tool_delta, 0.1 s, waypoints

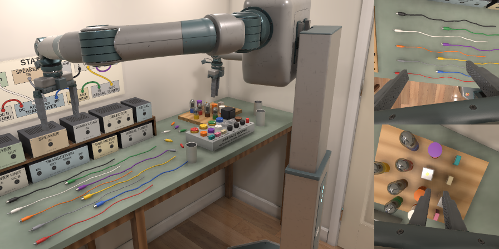R 147 627 2038, -7 100 5, 53 0 84, 26. L -466 435 1157, 0 100 0, 51 0 86, 128. Base. Camera 1577, -1 37 93, 100 3 0

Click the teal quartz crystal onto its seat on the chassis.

R559534522498503516500 L500500500500500500500 B500500500
